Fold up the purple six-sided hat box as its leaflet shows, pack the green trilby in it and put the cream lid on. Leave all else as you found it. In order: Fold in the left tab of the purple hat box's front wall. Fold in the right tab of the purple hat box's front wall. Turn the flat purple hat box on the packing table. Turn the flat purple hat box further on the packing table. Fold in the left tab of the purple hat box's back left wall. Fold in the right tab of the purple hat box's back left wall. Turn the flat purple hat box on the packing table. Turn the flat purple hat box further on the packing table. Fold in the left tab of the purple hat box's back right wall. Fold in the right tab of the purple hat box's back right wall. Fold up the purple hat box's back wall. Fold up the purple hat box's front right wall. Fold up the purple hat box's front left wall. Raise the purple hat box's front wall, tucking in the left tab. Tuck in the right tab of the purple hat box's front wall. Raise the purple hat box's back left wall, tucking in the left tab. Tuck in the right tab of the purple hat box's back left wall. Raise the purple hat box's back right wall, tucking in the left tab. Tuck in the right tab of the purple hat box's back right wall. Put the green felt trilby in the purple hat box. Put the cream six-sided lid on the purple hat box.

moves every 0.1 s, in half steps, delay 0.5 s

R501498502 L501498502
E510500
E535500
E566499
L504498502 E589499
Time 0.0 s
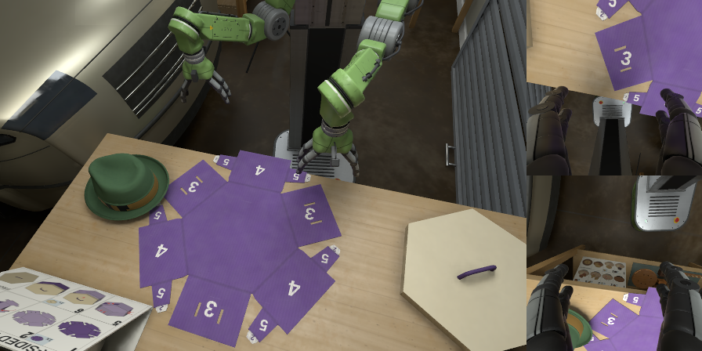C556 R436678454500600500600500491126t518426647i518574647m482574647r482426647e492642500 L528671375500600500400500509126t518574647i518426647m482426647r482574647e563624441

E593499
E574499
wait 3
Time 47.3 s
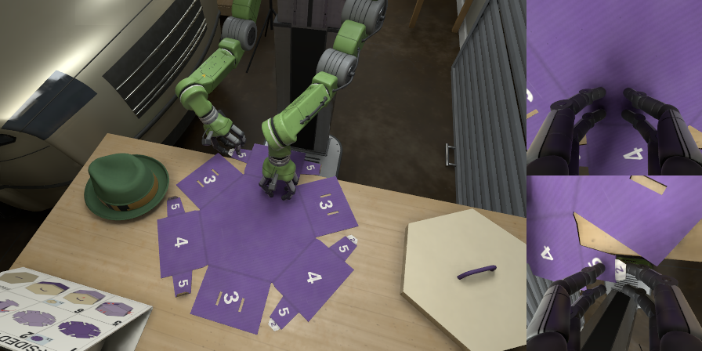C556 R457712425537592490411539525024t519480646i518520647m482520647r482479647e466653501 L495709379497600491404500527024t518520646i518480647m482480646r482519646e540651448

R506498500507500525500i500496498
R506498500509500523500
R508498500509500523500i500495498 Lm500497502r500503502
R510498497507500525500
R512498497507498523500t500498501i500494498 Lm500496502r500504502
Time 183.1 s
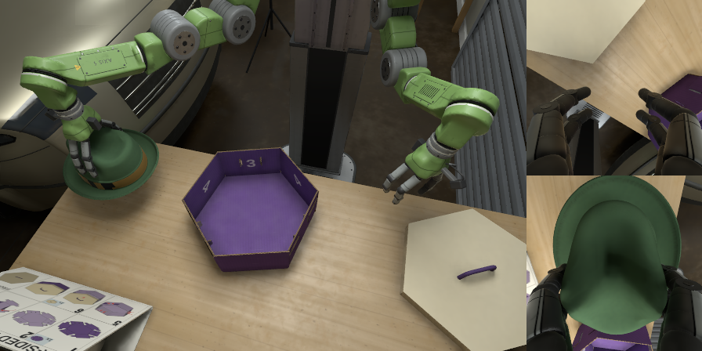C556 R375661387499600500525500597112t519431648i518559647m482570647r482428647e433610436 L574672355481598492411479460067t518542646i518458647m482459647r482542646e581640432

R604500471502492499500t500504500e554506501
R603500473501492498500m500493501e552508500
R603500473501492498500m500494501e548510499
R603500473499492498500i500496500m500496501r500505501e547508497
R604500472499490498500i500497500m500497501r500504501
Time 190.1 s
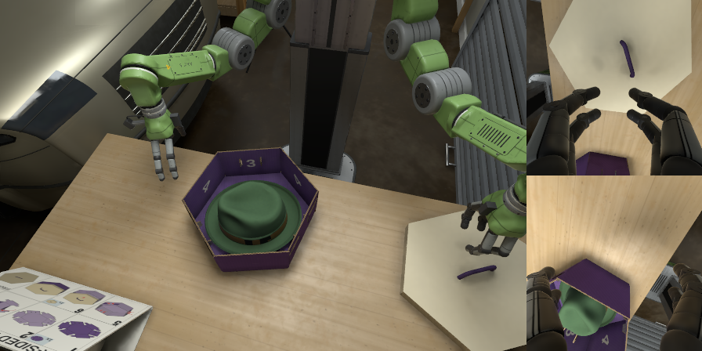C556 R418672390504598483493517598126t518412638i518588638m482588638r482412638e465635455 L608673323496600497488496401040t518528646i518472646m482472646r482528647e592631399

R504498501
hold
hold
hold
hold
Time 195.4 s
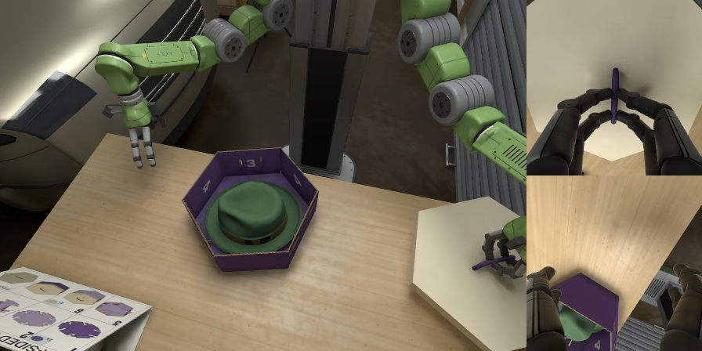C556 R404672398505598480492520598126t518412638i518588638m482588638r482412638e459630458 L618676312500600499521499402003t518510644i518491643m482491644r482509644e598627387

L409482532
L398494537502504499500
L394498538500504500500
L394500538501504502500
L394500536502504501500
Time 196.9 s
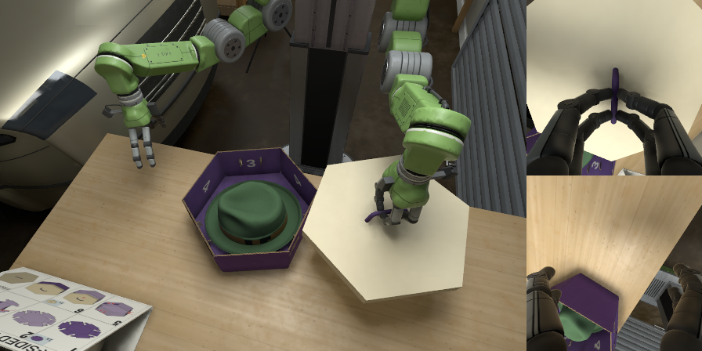C556 R404672398505598480492520598126t518412638i518588638m482588638r482412638e459630458 L553655334500600499514499401003t518510644i518491643m482491644r482509644e570621404

L398500537501504502500
L398498537501504502500
L398496537
L398498537501504502500
L400498537
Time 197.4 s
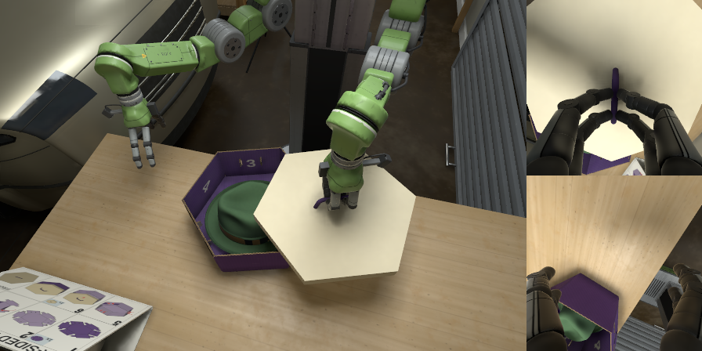C556 R404672398505598480492520598126t518412638i518588638m482588638r482412638e459630458 L525656343500600499510499401003t518510644i518491643m482491644r482509644e559621407

L400498535499504502500
L400498535499504502500
L406496535499504502500
L444496522
L484496509
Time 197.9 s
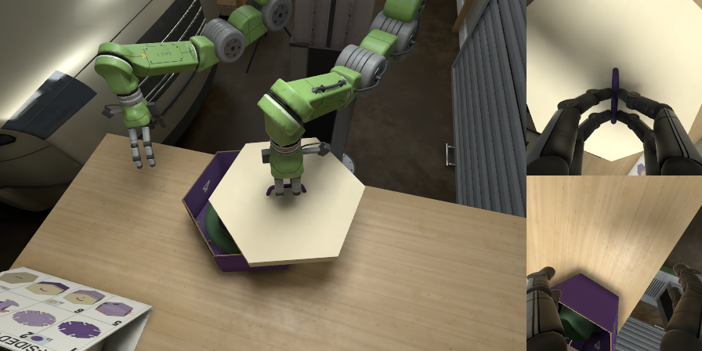C556 R404672399505598480492520598126t518412638i518588638m482588638r482412638e459630458 L497656352500600500507500400003t518510644i518491643m482491644r482509644e544621408

L504498501
hold
hold
hold
hold
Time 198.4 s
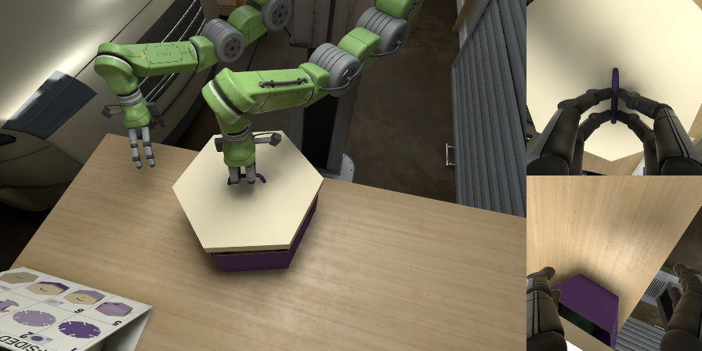C556 R403672399505598480492520598126t518412638i518588638m482588638r482412638e459630458 L475656359500600500504500400003t518510644i518491643m482491644r482509644e530619408

L503498512494500500500
L504498522487498499500
L506498527485498500500
Re498502499 L506500527487500499500e508512529
L505510517492500500500e507512519
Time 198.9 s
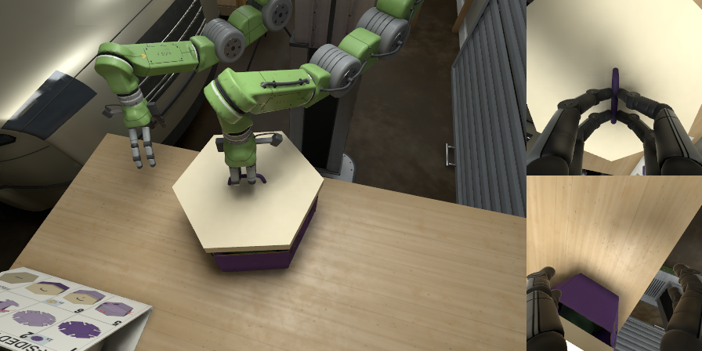C556 R404672398505598480492520598126t518412638i518588638m482588638r482412638e459630458 L475656359500600500504500400003t518510644i518491643m482491644r482509644e530620408

L502520508e504514507
L503524503498500499500e502514506
L502522501e504510505
L504514493
L504504484
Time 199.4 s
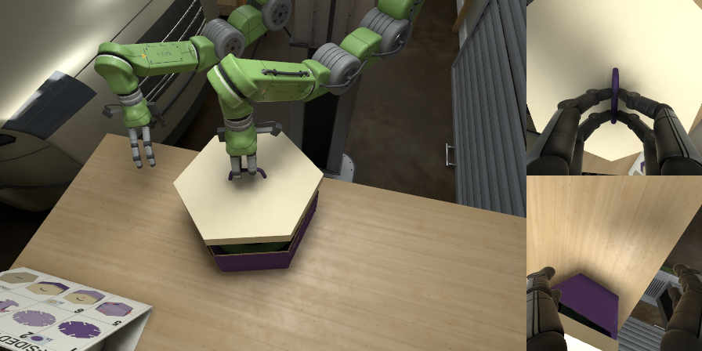C556 R404672399505598480492521598126t518412638i518588638m482588638r482412638e459630458 L475656364500599489505489401003t518510644i518491643m482491644r482509644e532624414

L504498478
L504500478
L503508482506500500500
L502516487513500501500
L503520489515500502500
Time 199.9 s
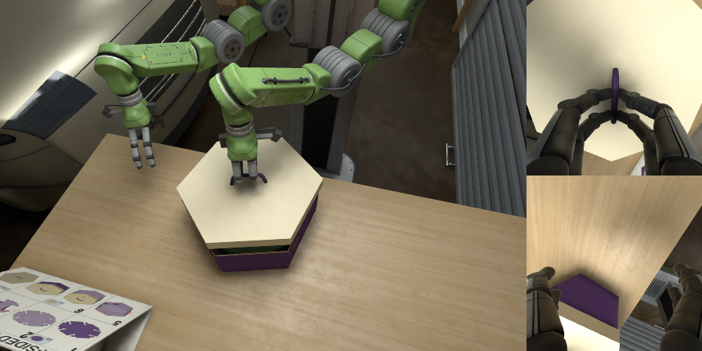C556 R404672398505598480492520598126t518412638i518588638m482588638r482412638e459631458 L476662363500599488505488401003t518510644i518491643m482491644r482509644e533627416

L504520491513500502500
L503518497509500502500
L503514503
L505514509
L503514510
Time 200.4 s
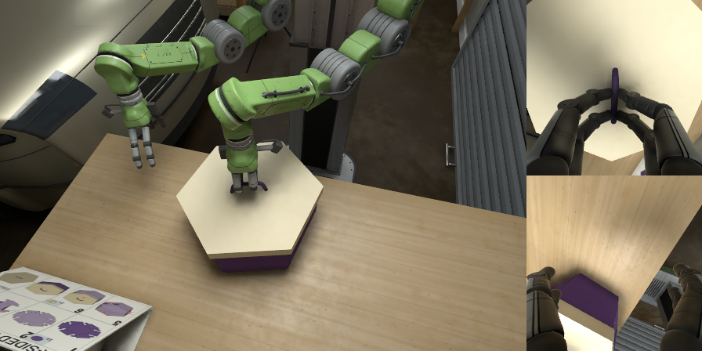C556 R404672399505598480492521598126t518412638i518588638m482588638r482412638e459631458 L476664358500600494505494400003t518510644i518491643m482491644r482509644e531625411

hold
L502500501
hold
hold
hold
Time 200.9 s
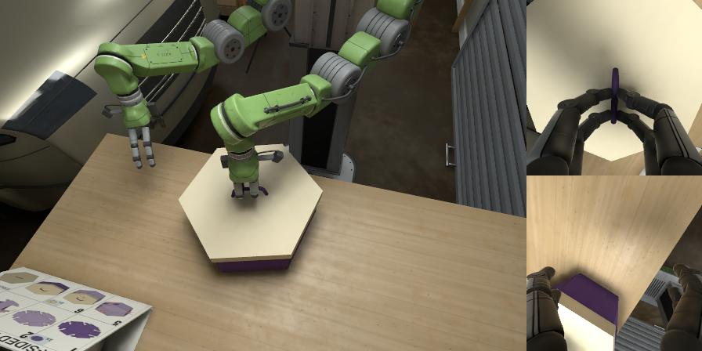C556 R404672398505598480492521598126t518412638i518588638m482588638r482412638e459631458 L476670358500600500505500400003t518510644i518491643m482491644r482509644e532626408

hold
L505498503
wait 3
Lt500485493i500522488m500523488r500477488
Lt500499500i500501500m500501500r500499500
Lt500501500i500499500m500499500r500501500
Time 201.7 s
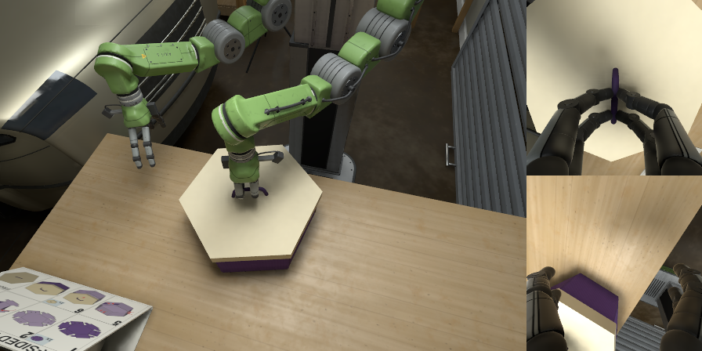C556 R404672399505598480492521598126t518412638i518588638m482588638r482412638e459631458 L476670358500600500505500400002t518510644i518491644m482491644r482509644e532627409

Lt500501499m500499499
Lt500501499i500499499m500499499r500501499
Lt500502500i500498500m500498500r500501500
Lt500508501i500491501m500491501r500508501
Lt500509502i500490502m500491502r500510502
Lm500492502
Li500495501
L507478502t500505501i500493501m500493501r500507501
L513442502t500511500i500488500m500489500r500511500
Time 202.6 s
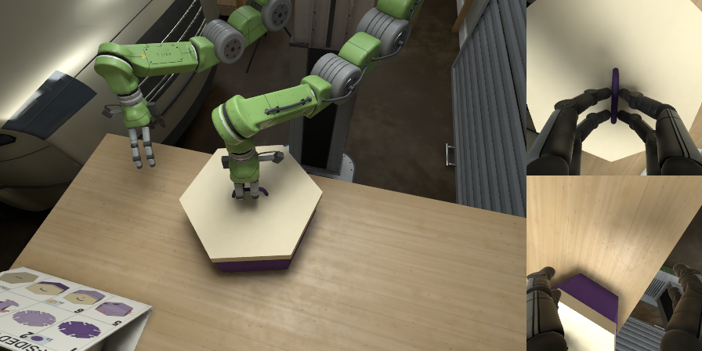C556 R404672398505598480492520598126t518412638i518588638m482588638r482412638e459631458 L476670358500600500505500400010t518514645i518488644m482487644r482513644e532627409

L534434503498504501500i500490500m500490500r500510500
L564460507494512502500i500494500
L591488512492516500500
L605500512492518500500
L609504511492520500500
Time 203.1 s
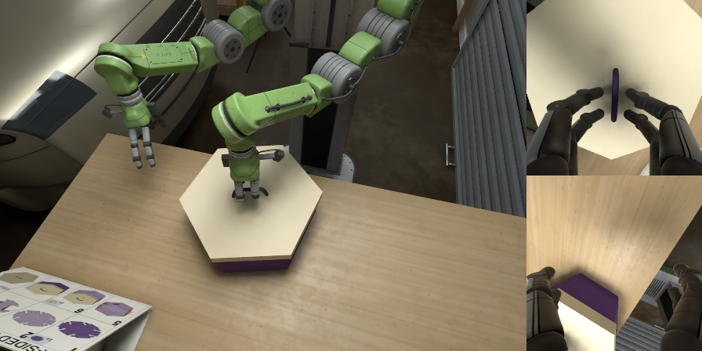C556 R404672398505598480492520598126t518412638i518588638m482588638r482412638e459631458 L476667358500600500505500400033t518525647i518475646m482476647r482525647e532626409

L609508511492520500500
L607508511491518498500
L607508509491518498500
L608508509491520498500
L609508511492520500500
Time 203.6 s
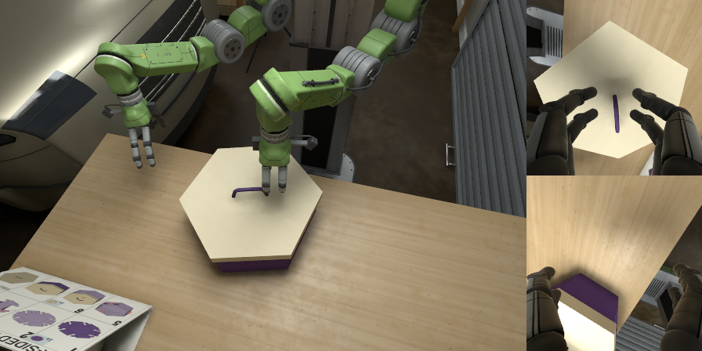C556 R404672399505598480492521598126t518412638i518588638m482588638r482412638e459631458 L496660360497600493493493401049t518533646i518468646m482467647r482533646e545627415

L609508511492518500500
L609508511491518498500
L586506509493514498500
L543504506498508499500
hold
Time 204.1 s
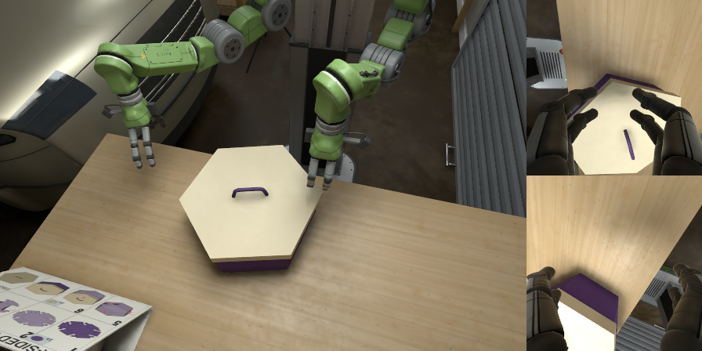C556 R404672399505598480492521598126t518412638i518588638m482588638r482412638e459631458 L524662362494599485475484405049t518533646i518468646m482467647r482533646e564635428

hold
hold
hold
hold
hold
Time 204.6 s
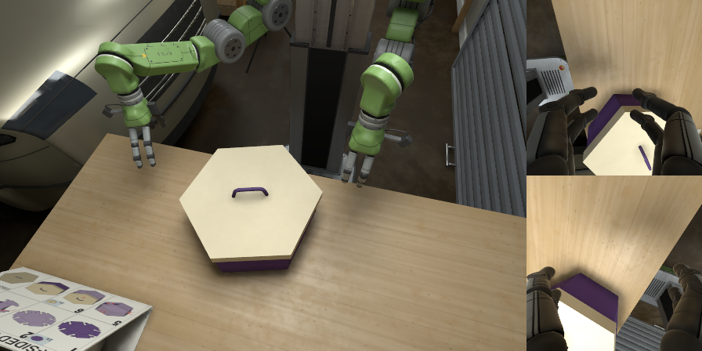C556 R404672399505598480492521598126t518412638i518588638m482588638r482412638e459631458 L543663364491598480464478409049t518533646i518468646m482467647r482533646e574639439

hold
hold
hold
hold
hold
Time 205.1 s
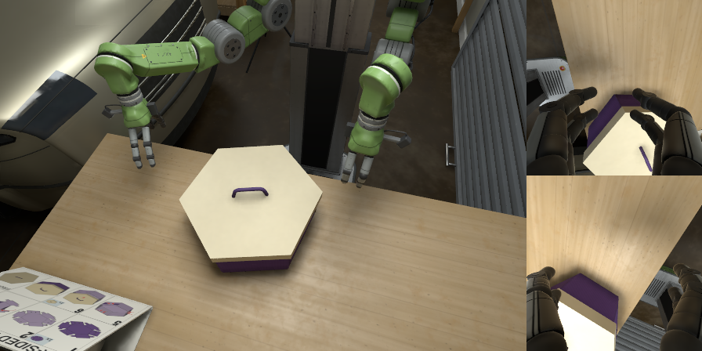C556 R404672399505598480492520598126t518412638i518588638m482588638r482412638e459631458 L543664364492598480464479409049t518533646i518468646m482467647r482533646e574639439

hold
hold
hold
hold
hold
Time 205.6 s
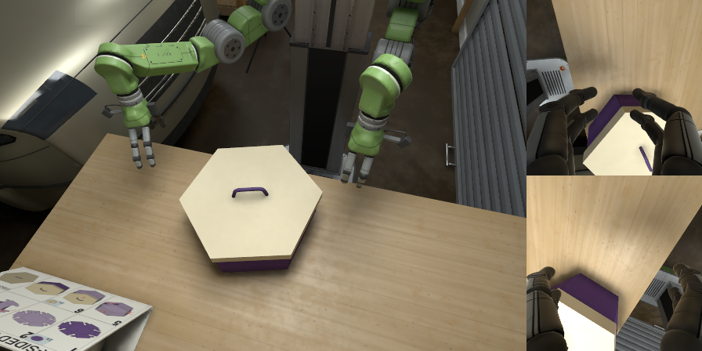C556 R404672398505598480492520598126t518412638i518588638m482588638r482412638e459631458 L543664364492598480464479409049t518533646i518468646m482467647r482533646e574639439

hold
hold
hold
hold
hold
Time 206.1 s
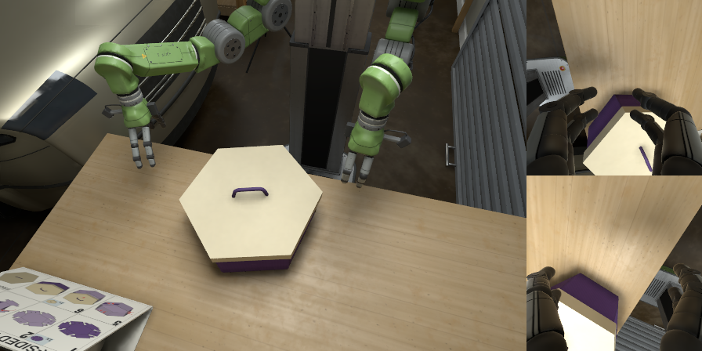C556 R404672399505598480492520598126t518412638i518588638m482588638r482412638e459631458 L543664364492598480464479409049t518533646i518468646m482467647r482533646e574639439

done
